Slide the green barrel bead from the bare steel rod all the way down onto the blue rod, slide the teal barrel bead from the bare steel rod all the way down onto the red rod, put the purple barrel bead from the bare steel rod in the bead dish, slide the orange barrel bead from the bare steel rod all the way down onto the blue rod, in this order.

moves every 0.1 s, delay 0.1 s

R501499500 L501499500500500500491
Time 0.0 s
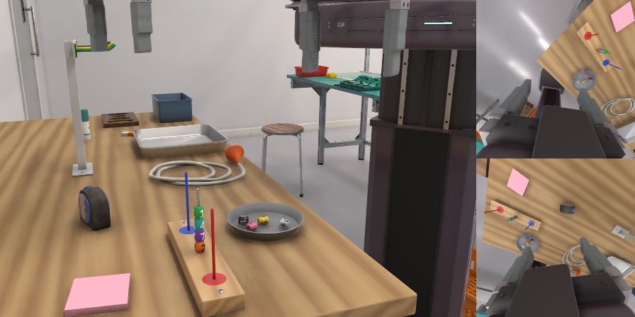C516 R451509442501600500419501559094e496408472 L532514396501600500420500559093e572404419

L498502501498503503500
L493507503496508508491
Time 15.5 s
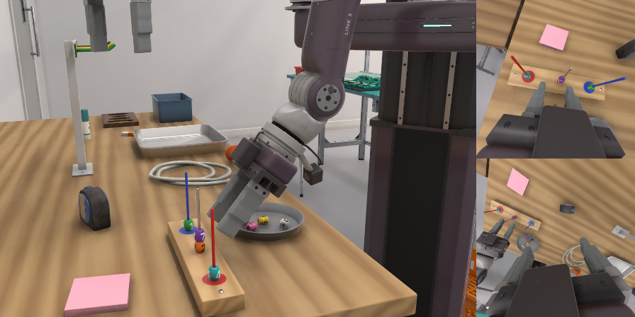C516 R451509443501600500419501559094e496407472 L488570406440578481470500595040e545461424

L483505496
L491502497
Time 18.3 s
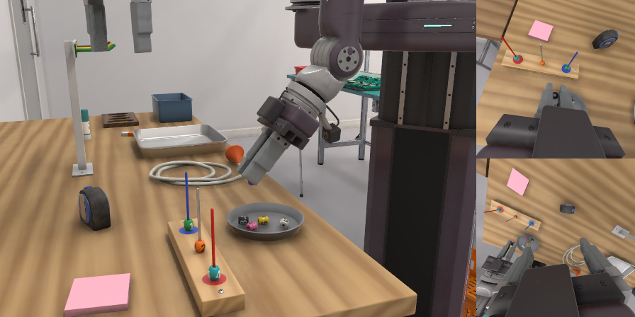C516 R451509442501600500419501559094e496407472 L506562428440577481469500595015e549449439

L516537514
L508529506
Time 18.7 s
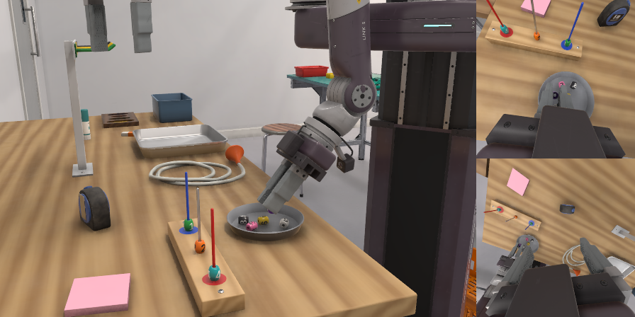C516 R451509442501600500419501559094e496407472 L510575431440577481470500595015e547462442

hold
hold
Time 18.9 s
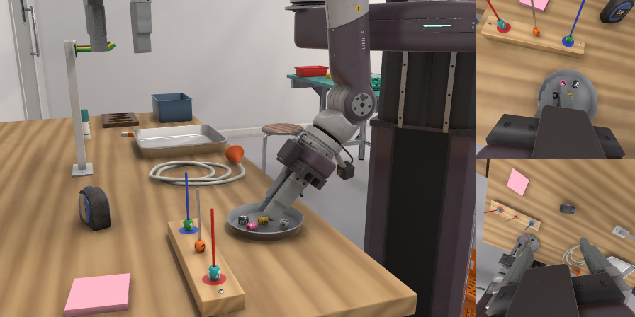C516 R451509442501600500419501559094e496407472 L510576431440577481470500595015e547462442

hold
L502504500
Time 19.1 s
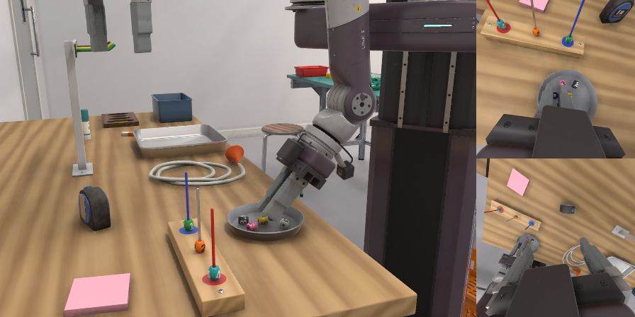C516 R451509443501600500419501559094e496407472 L510576431440577481470500595015e547462442

L502508500
L502510500
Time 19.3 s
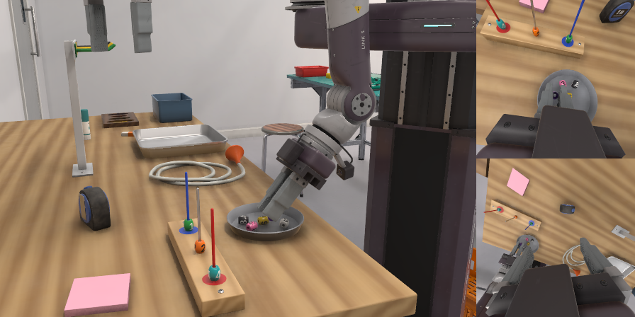C516 R451509443501600500419501559094e496407472 L510577431440578481470500595015e547464442

L502511501
L502508501
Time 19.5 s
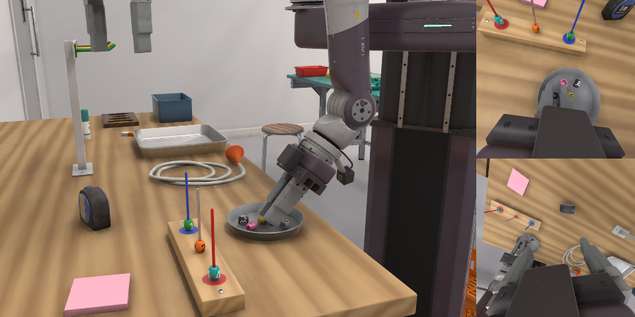C516 R451509442501600500419501559094e496407472 L510580431440578481470500595015e547466442

L502505501
hold
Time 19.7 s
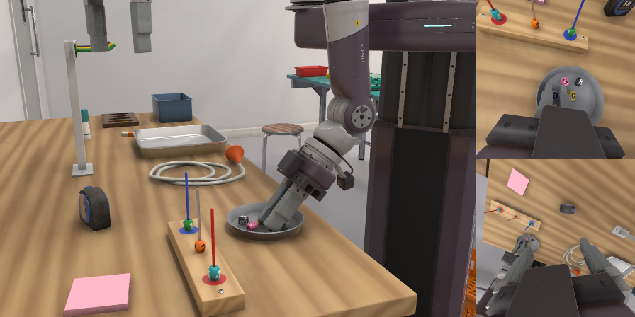C516 R451509442501600500419501559094e496407472 L510581431440577481470500595015e547468442

hold
hold
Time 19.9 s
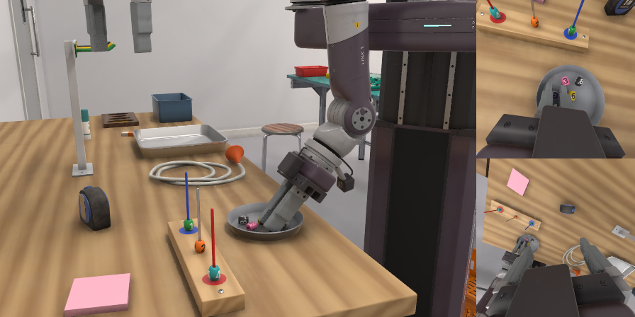C516 R451509442501600500419501559094e496407472 L510582431440577481470500595015e547468442

L501499500500500500510
L501499500500500500508
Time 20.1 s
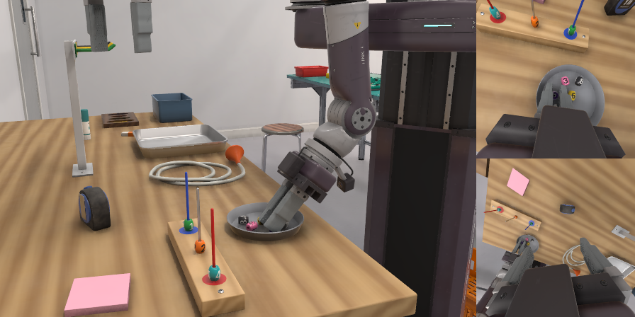C516 R451509442501600500419501559094e496407472 L510582431440578481470500595017e547468442

L501498500
L501489500
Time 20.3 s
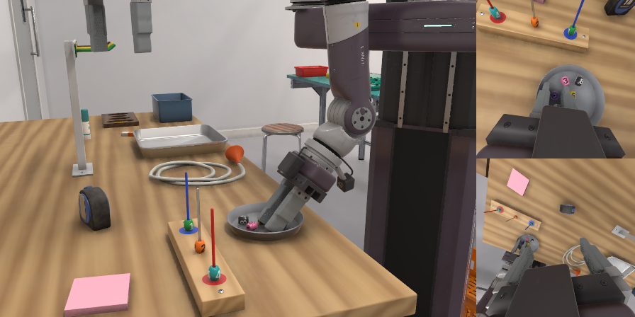C516 R451509442501600500419501559094e496407472 L510582431440578481470500595023e547468442

L500479499
L496474494
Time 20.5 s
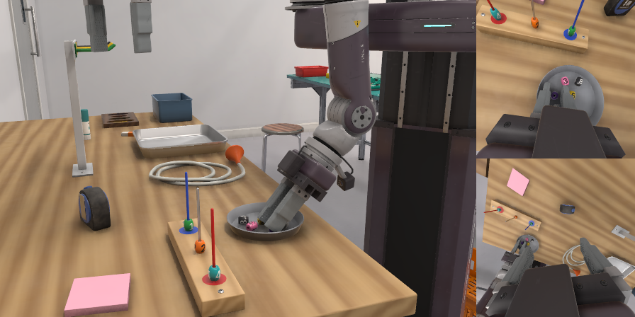C516 R451509442501600500419501559094e496407472 L510579431440578481470500595023e547463442

L491475487500500500509
L481484475
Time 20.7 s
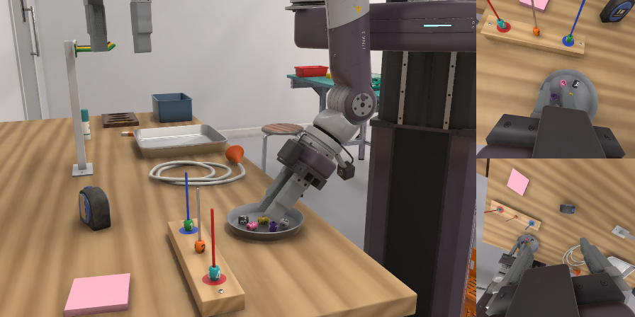C516 R451509443501600500419501559094e496407472 L509573430440578481470500595023e547458440

L473494464500500500512
L468499459
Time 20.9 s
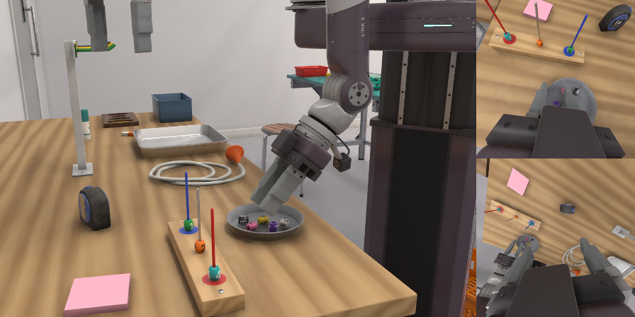C516 R451509443501600500419501559094e496407472 L502571421440578482470499595040e547457433

L466502459
L463507465
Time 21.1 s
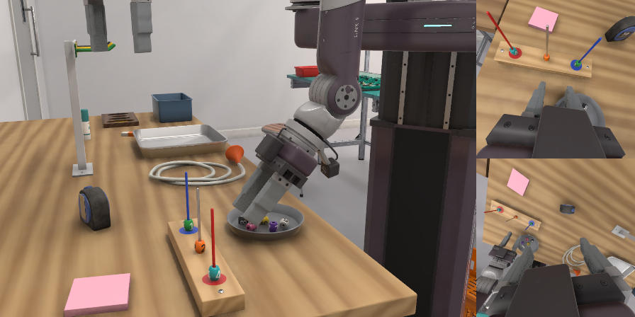C516 R451509442501600500419501559094e496407472 L494572413440578482470499595040e546460427

L463512475499500500500
L472511485
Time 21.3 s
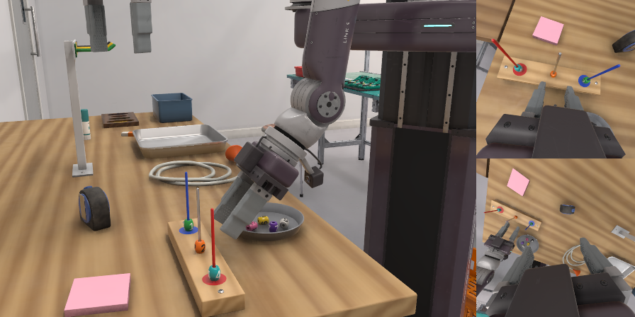C516 R451509442501600500419501559094e496407472 L486575407440578481470500595040e545465424

L483507493
L493503498
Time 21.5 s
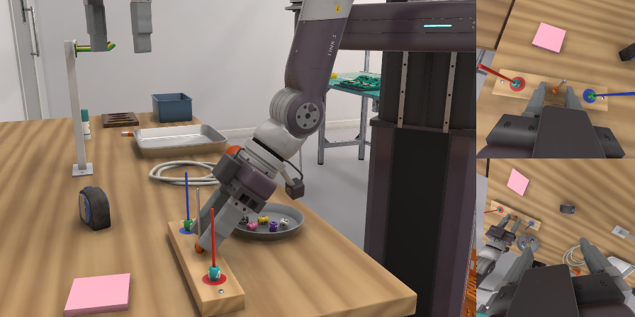C516 R451509442501600500419501559094e496407472 L482576405440578481470500595040e545468424

hold
L501499501
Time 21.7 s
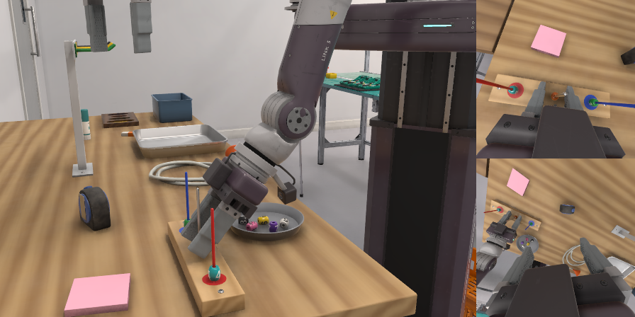C516 R451509442501600500419501559094e496407472 L481577405440578481470500595040e545469424

hold
hold
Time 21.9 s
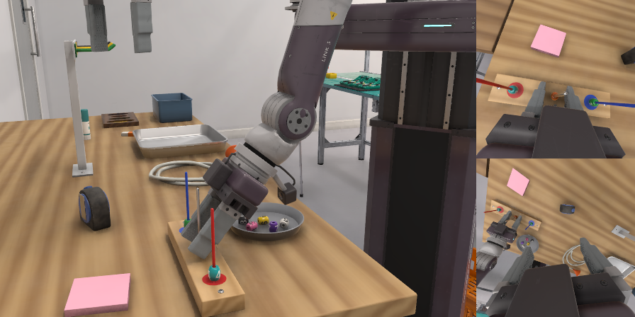C516 R451509442501600500419501559094e496407472 L481577405440578481470500595040e544469424

hold
L501499500500500500486
L501499501
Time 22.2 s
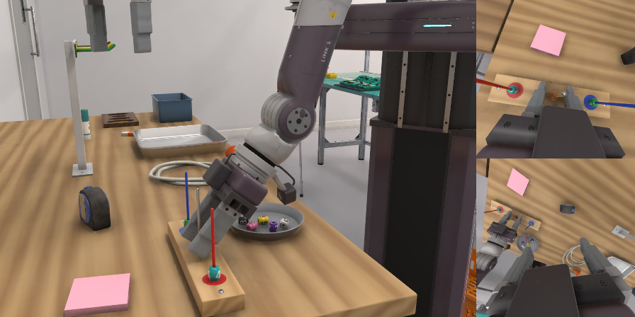C516 R451509442501600500419501559094e496407472 L481577405440578481470500595038e544469424

hold
hold
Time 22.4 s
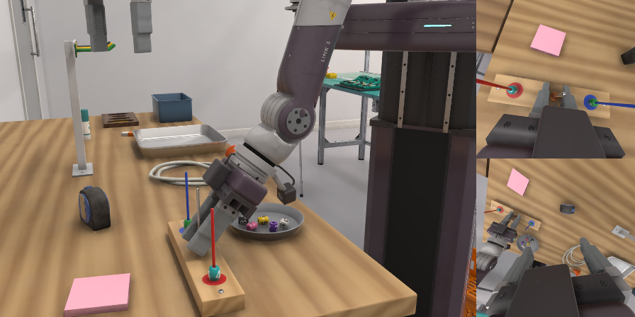C516 R451509442501600500419501559094e496407472 L481577405440578481470500595026e544469424

L502498500
L502498500500500500474
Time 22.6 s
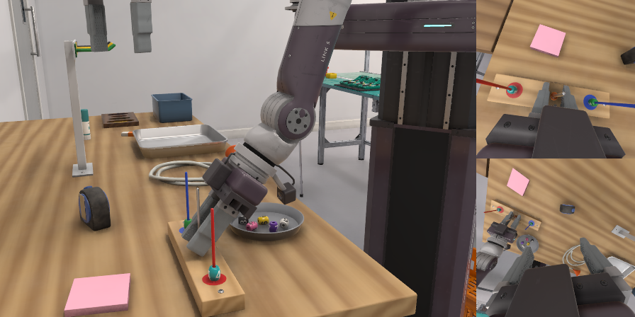C516 R451509442501600500419501559094e496407472 L481577405440578481470500595015e544469424

hold
hold
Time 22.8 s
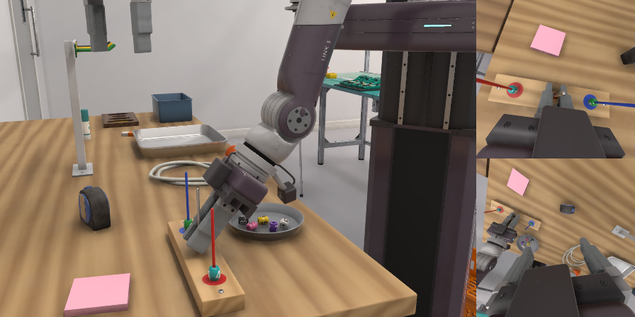C516 R451509442501600500419501559094e496407472 L481577405440578481470500595015e544469424

hold
L501493500
L501481500
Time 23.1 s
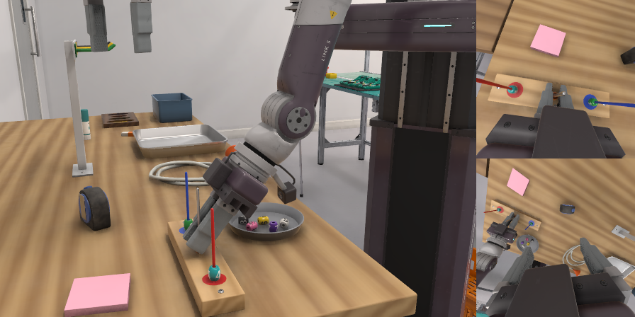C516 R451509442501600500419501559094e496407472 L481576405440578481470500595015e544468424

L501469501
L501459501
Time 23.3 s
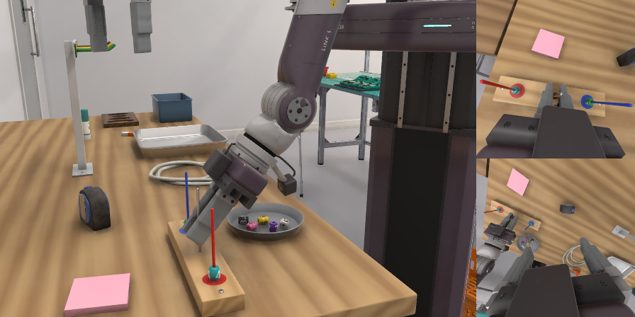C516 R451509442501600500419501559094e496407472 L481567405440578481470500595015e545462424

L501452500
L501450500
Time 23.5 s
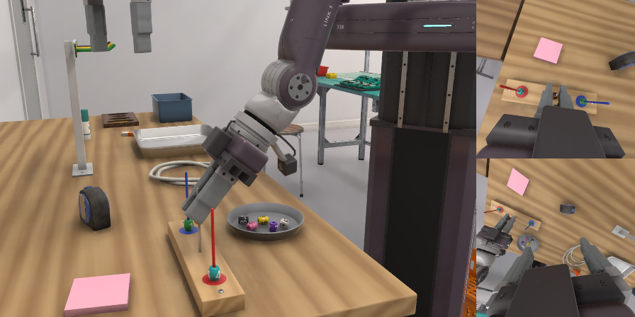C516 R451509442501600500419501559094e496407472 L481557405440578481470500595015e546453424

L501457500
L500469500
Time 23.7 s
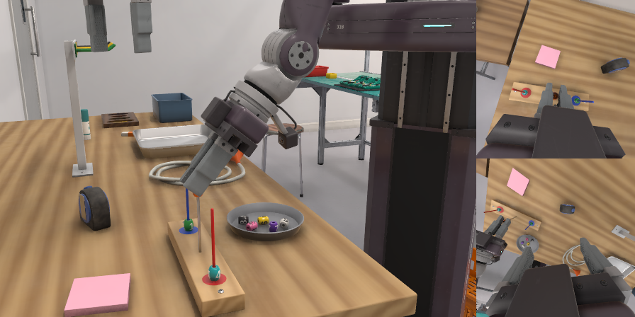C516 R451509442501600500419501559094e496407472 L481549405440578481470500595015e548444425

L498482506
L495492516
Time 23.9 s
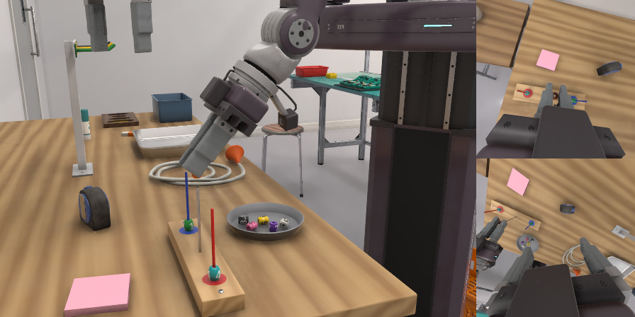C516 R451509442501600500419501559094e496407472 L480546407440578481470500595015e549441426

L491497529
L488501542
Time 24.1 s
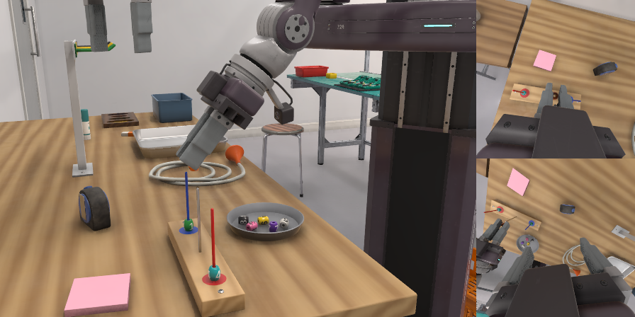C516 R451509442501600500419501559094e496407472 L478546414440578481470500595015e547441430

L489505541
L494511527
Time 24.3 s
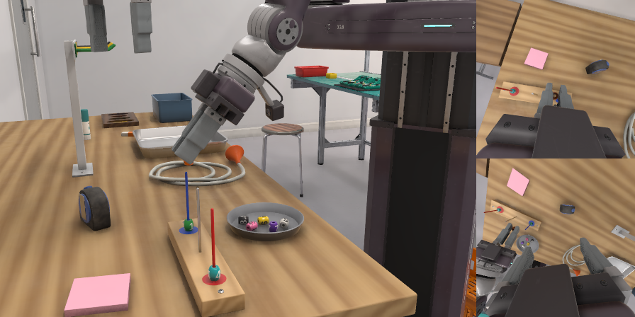C516 R451509443501600500419501559094e496407472 L475548422440578481470501595015e545442436

L497510513
L500505504501500501500
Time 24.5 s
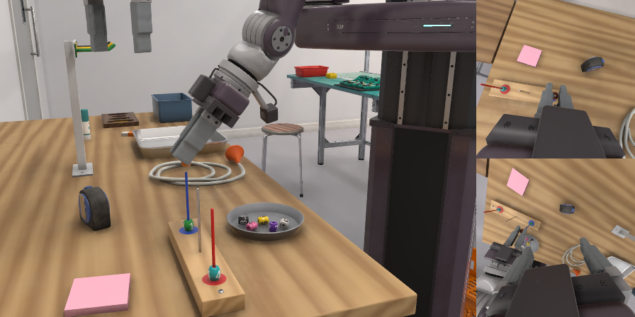C516 R451509443501600500419501559094e496407472 L475550424440578481470500595015e544444438

hold
hold
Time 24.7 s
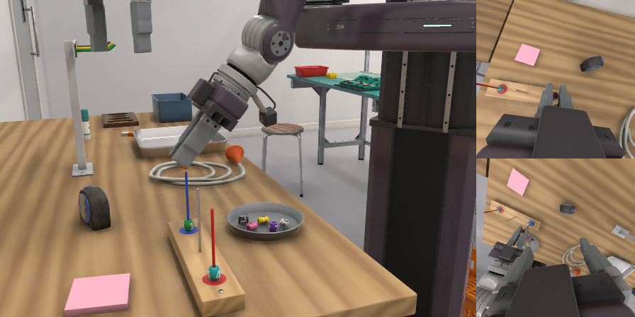C516 R451509442501600500419501559094e496407472 L475550424440578481470500595015e544445438

hold
hold
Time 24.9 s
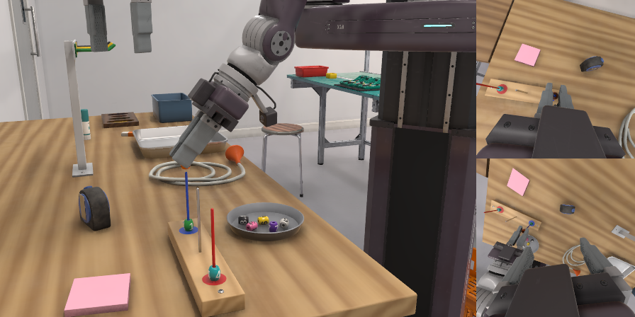C516 R451509443501600500419501559094e496407472 L475550424440578481470500595015e544445438

L501501500
L502504500
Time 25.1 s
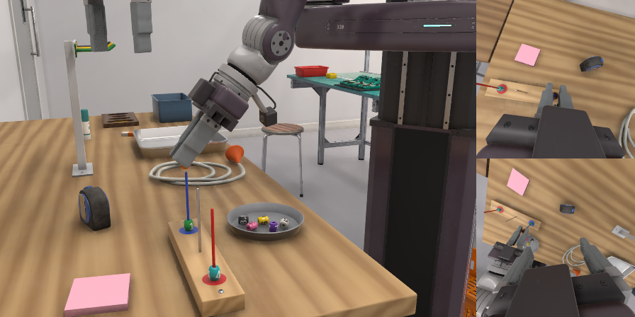C516 R451509443501600500419501559094e496407472 L475551424440578481470500595015e544445438

L502505500
L501505501
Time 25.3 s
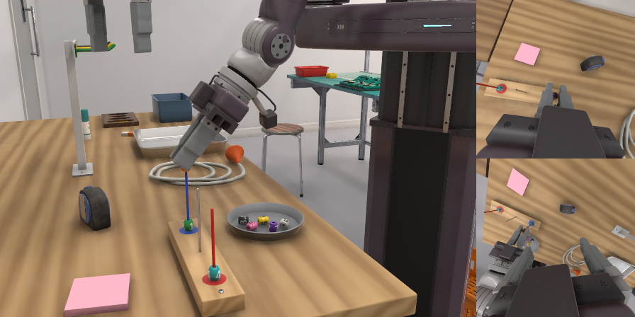C516 R451509442501600500419501559094e496407472 L475552424440578481470500595015e544446438

L501508501
L502513500
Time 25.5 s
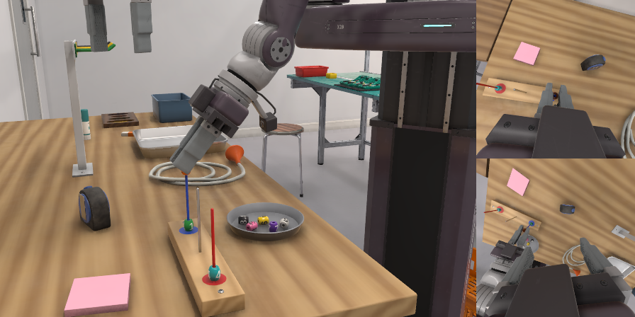C516 R451509442501600500419501559094e496407472 L475555424440578481470500595015e543448438

L502522500
L501531500
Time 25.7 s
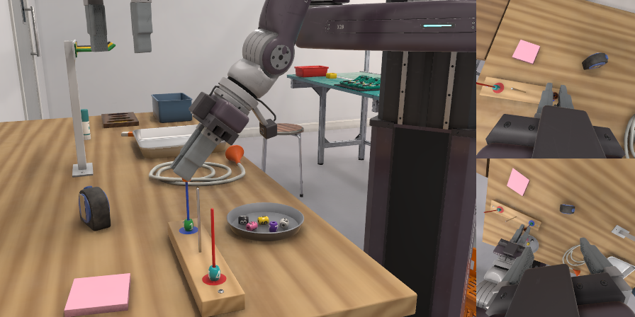C516 R451509442501600500419501559094e496407472 L475558424440578481470500595015e543452438

L501535500
L502533500
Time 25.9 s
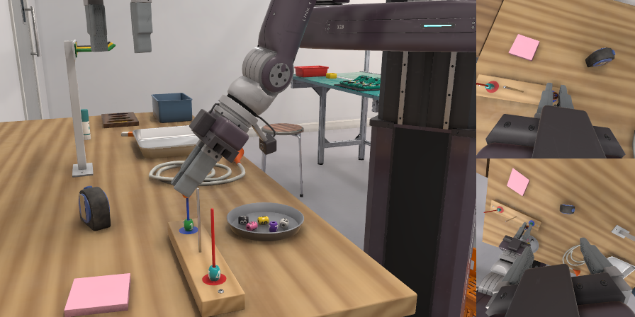C516 R451509442501600500419501559094e496407472 L475568424440578481470500595015e541459437

L502521501
L502508501
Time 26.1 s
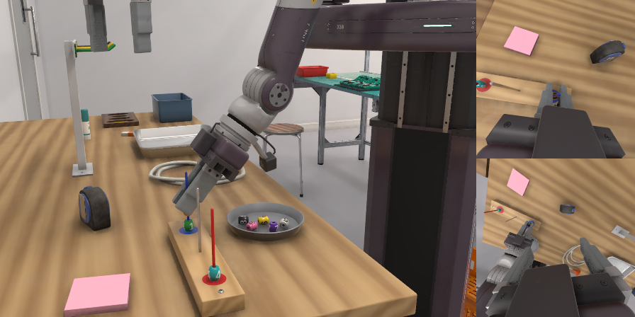C516 R451509442501600500419501559094e496407472 L475572424440578481470500595015e541465438

L502502500
hold
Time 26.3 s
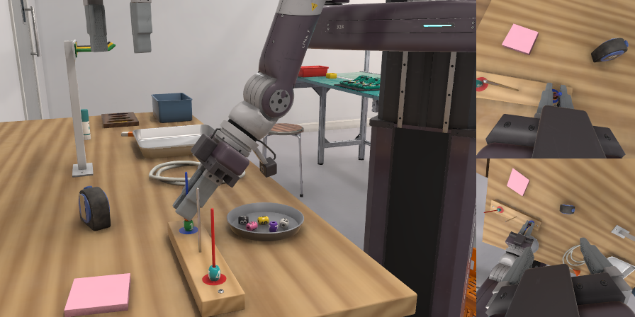C516 R451509442501600500419501559094e496407472 L475572424440578481470500595015e541465438

hold
hold
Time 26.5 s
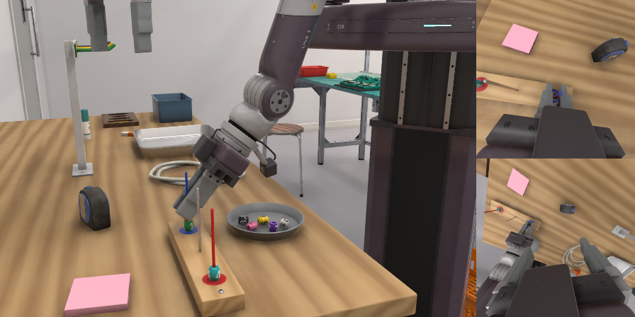C516 R451509442501600500419501559094e496407472 L475572424440578481470500595015e541465437

L501499500500500500525
hold
hold
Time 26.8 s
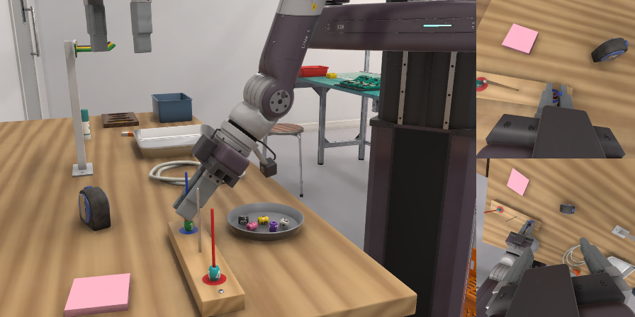C516 R451509442501600500419501559094e496407472 L475572424440578481470500595033e541465437

hold
L506496502
